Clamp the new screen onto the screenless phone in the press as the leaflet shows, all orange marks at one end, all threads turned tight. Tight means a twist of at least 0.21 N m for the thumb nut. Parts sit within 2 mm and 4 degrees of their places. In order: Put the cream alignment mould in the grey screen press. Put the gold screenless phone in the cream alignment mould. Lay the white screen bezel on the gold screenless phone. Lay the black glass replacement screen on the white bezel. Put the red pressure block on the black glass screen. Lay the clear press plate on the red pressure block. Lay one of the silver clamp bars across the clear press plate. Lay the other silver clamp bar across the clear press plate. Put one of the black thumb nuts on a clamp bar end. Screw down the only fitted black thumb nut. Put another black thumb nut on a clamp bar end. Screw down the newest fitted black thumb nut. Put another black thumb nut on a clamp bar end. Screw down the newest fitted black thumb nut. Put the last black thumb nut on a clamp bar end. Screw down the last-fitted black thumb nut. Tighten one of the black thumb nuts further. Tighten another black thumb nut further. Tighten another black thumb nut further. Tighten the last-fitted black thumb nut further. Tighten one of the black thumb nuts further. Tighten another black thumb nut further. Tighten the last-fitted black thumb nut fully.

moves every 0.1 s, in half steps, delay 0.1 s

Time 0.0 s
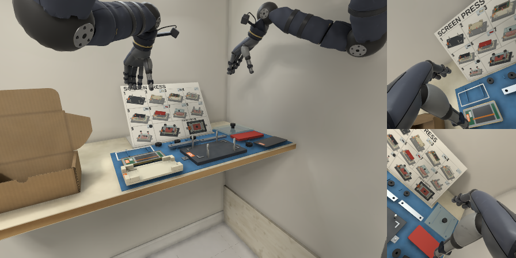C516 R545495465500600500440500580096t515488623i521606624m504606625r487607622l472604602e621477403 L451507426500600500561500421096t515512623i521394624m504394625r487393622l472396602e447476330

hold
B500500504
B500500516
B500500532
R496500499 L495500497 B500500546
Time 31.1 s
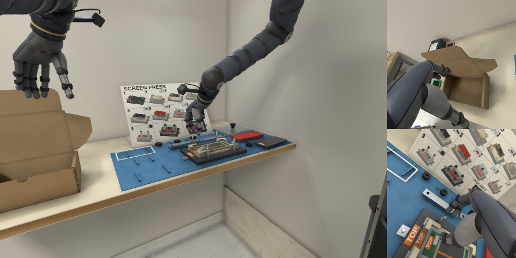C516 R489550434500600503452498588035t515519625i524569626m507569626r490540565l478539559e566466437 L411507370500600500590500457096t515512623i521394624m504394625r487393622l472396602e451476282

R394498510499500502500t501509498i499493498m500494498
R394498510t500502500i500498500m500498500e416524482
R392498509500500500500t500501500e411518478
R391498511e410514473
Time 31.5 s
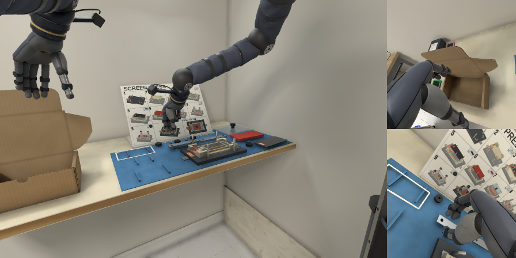C516 R465550436500600502452498588022t515528624i524564625m507564625r490540565l478539559e548472432 L411506370500600500590500457096t515512623i521394624m504394625r487393622l472396602e451476282

R394500510499500502500e410510468
R396504511e407506463
R397516510
R415534508500500500500
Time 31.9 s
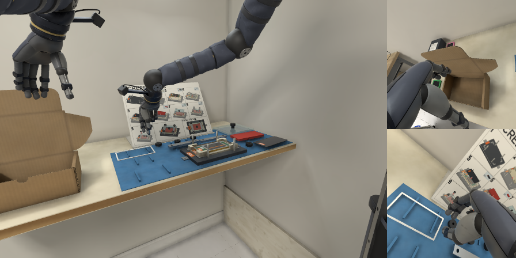C516 R442551438500600501452499588022t515528624i524566626m507565626r490540565l478539559e526474423 L411507370500600500590500457096t515512623i521394624m504394625r487393622l472396602e451476282

R443554505
R473550504
R493526500
hold
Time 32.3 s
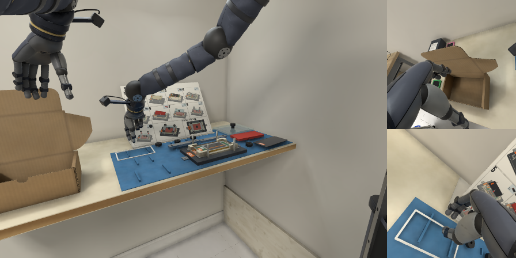C516 R431560439500600500452500588022t515528624i524566626m507565626r490540565l478539559e515475414 L410507370500600500590500457096t515512623i521394624m504394625r487393622l472396602e451476282

hold
R503500502
hold
R500504500
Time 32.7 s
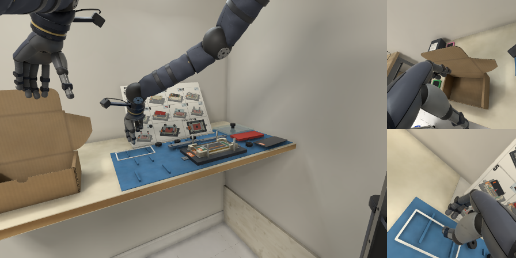C516 R431560439500600501452499588022t515528624i524566626m507565626r490540565l478539559e515475414 L411507370500600500590500457096t515512623i521394624m504394625r487393622l472396602e451476282

R501522498
R503540499
R503542499
R501530498
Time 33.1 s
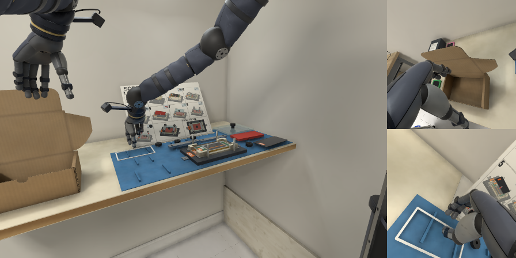C516 R432567439500600500452500588022t515528624i524566626m507565626r490540565l478539559e511476408 L411507370500600500590500457096t515512623i521394624m504394625r487393622l472396602e451476282

R500516500
hold
hold
hold
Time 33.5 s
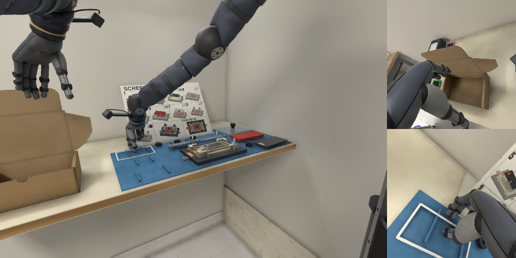C516 R431570439500600501452499588022t515528624i524566626m507565626r490540565l478539559e509476406 L411507370500600500590500457096t515512623i521394624m504394625r487393622l472396602e451476282

Rt500504500i500494500m500495500
Rt500505500m500494500
Rt500505500i500493500m500494500
Rt500505500i499493500m500494500
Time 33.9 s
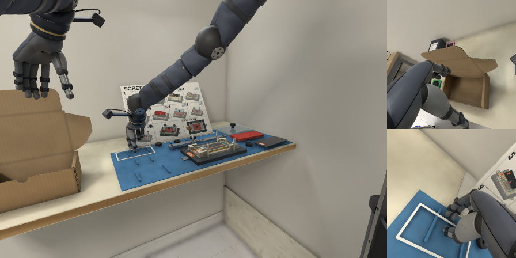C516 R432570439500600501452499588014t515532624i524560626m507561626r490540565l478539559e510476406 L411507370500600500590500457096t515512623i521394624m504394625r487393622l472396602e451476282

Rt500505500i500493500m500494500
Rt500505500i500493499m500494499
Rt500505500i500495499m500494499
Rt500502499i499497499m500498499
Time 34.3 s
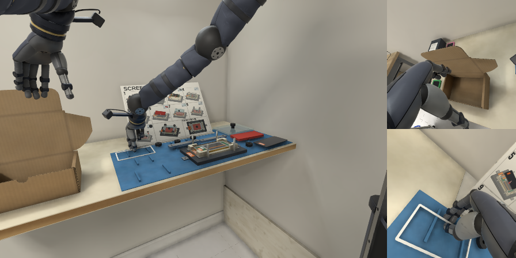C516 R432570439500600501452499588002t515536625i524553626m507554626r490540565l478539559e510476406 L411507370500600500590500457096t515512623i521394624m504394625r487393622l472396602e451476282

Rt500507498i499497499m499498499r500501499l501500499
Rt501510496i499496498m499497497r500500497l501500497
Rm499496498r500500497
Ri499495498m500495498r500500497l501500497
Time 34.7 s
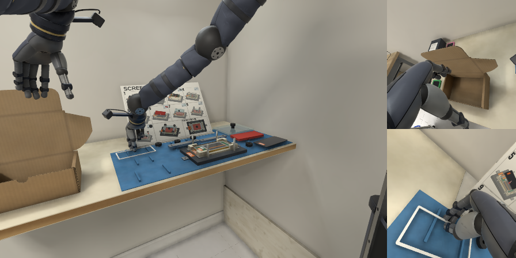C516 R432570439500600501452499588000t515538624i524552625m506553625r490540563l479539558e510476406 L411507370500600500590500457096t515512623i521394624m504394625r487393622l472396602e451476282

Rr500500497l501501498
Rl501501498
Rr500500497l500500498
R500494500
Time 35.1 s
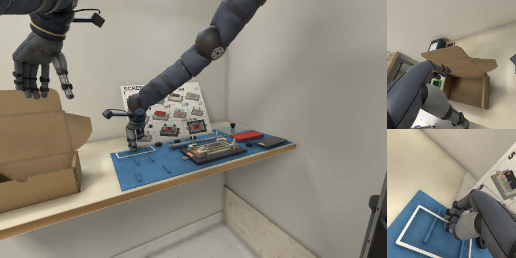C516 R432570439500600501452499588000t515538624i524552625m507553625r490540560l479540554e510476406 L411507370500600500590500457096t515512623i521394624m504394625r487393622l472396602e451476282

R501468498r500501497l500500498
R507440500
R528426502e567490577
R550424500r500501499l500501499
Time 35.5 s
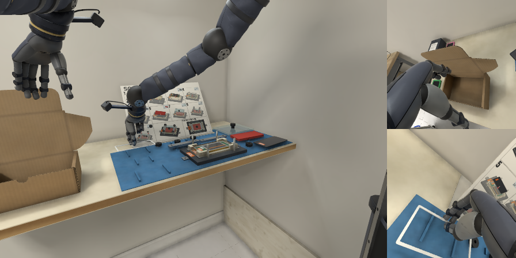C516 R434558439499600501452499588000t515538624i524552625m507553625r490541557l479540552e519475417 L411507370500600500590500457096t515512623i521394624m504394625r487393622l472396602e451476282

R575444500500502500500
R592466500
R602486499r499501499l500501499
R604496500498502499500e590484539
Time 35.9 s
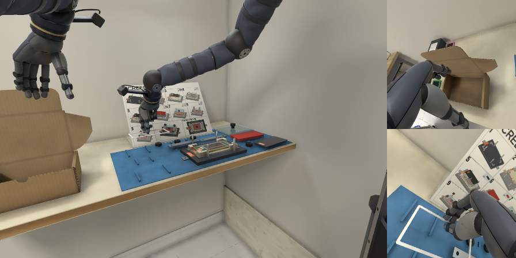C516 R452550439499600502453498588000t515538624i524552625m507553625r490542556l478541552e540474429 L411507370500600500590500457096t515512623i521394624m504394625r487393622l472396602e451476282

R607502500e586480534
R607502500501502498500e585478528
R607502500501502498500e581474523
R605502499e577468521
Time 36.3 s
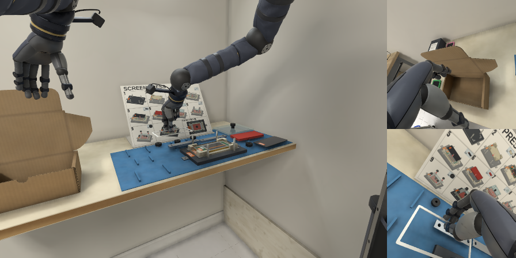C516 R476550439499600502455498589000t515538624i524552625m507553625r490542556l478542551e559469436 L411507370500600500590500457096t515512623i521394624m504394625r487393622l472396602e451476282

R604500500500502500500
R604500500
R602504499
R598510499499502497500
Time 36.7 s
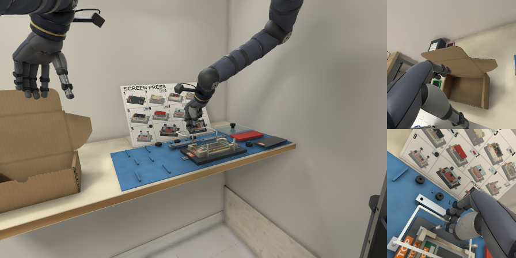C516 R499550439499600503455497590000t515538624i524552625m507553625r490542556l478542551e575460439 L411507370500600500590500457096t515512623i521394624m504394625r487393622l472396602e451476282

R572532501
R539558500500500500500
R516556498e495524487
R504536498e488518492
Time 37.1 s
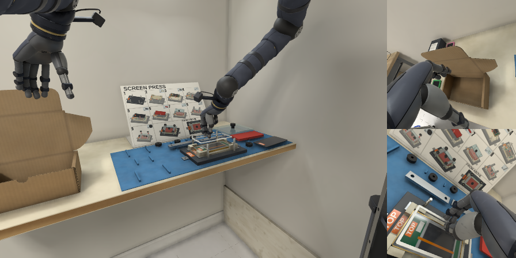C516 R509560439500600502456498590000t515538624i524552625m507553625r490542556l478542551e579461438 L411506370500600500590500457096t515512623i521394624m504394625r487393622l472396602e451476282

R497516501
hold
hold
hold
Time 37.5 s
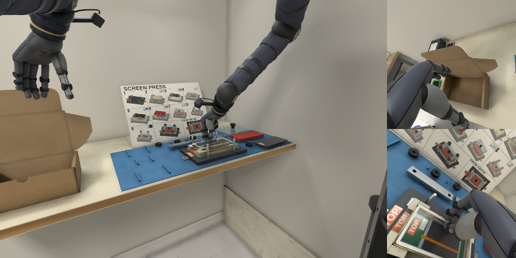C516 R509562439500600502456498590000t515538624i524552625m507553625r490542556l478542551e578462437 L411507370500600500590500457096t515512623i521394624m504394625r487393622l472396602e451476282

R501500498508502506500
R502500497517502511500
R503500495520502513500
R502498497520500513500
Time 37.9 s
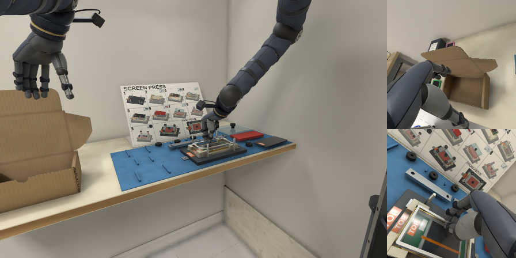C516 R509562439493599512458486590000t515538624i524552625m507553625r490542556l478542551e579465435 L411507370500600500590500457096t515512623i521394624m504394625r487393622l472396602e451476282

R502502497512500508500
R499506497t502509498r500501500
R502506501
R503504502
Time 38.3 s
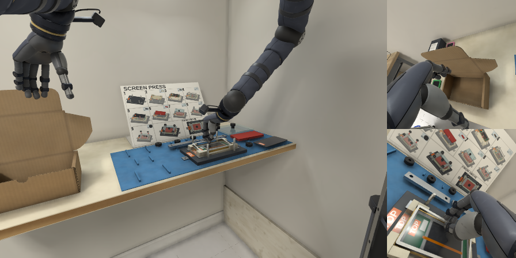C516 R509562439490598517458480589000t516537624i524552625m507553625r490543556l478542551e580467433 L411507370500600500590500457096t515512623i521394624m504394625r487393622l472396602e451476282

R503504502
R500506500
R499504497
hold
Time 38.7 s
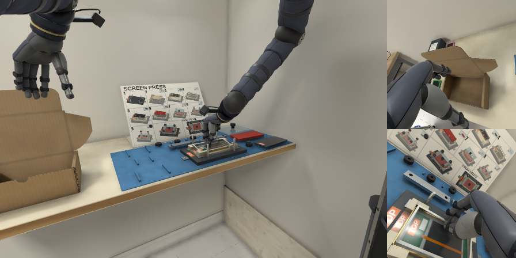C516 R510563439490598518458480589000t515538625i525552625m507553625r490543556l478542551e579467433 L411506370500600500590500457096t515512623i521394624m504394625r487393622l472396602e451476282

R501504496
R501504496500500500500
hold
hold
R500500500
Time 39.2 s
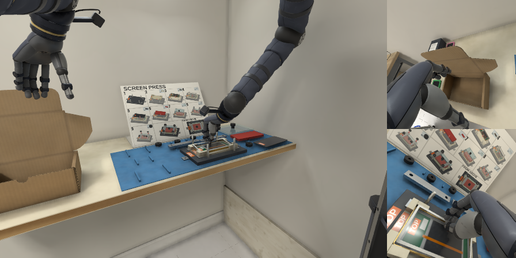C516 R510563439490598518458480589000t516538624i525553626m507553626r490543556l478542551e580467433 L411507370500600500590500457096t515512623i521394624m504394625r487393622l472396602e451476282

hold
hold
hold
R500500500
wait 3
Rt501506498i498496499m499496498
Rt500502500i500499500m500499500
Rt500499500i500501500m500501500
Rt500498500i500502500m500502500
Rt500496500i500503500m500503500
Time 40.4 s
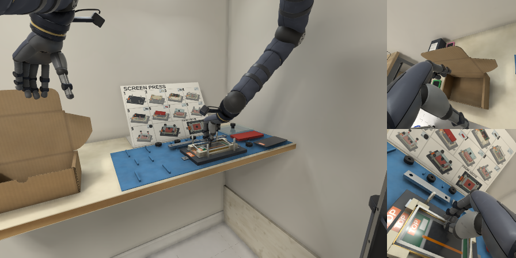C516 R510563439490598518458480589002t516537625i525554626m506555626r490543556l478542551e580467433 L411507370500600500590500457096t515512623i521394624m504394625r487393622l472396602e451476282

Rt500495500i500506500m500505500
Rt500490500i500509500m500508500r500499502l500500503
Rt500490500r500498506l501498505
Rt499490500i499504499m500504499r500499504l500499503
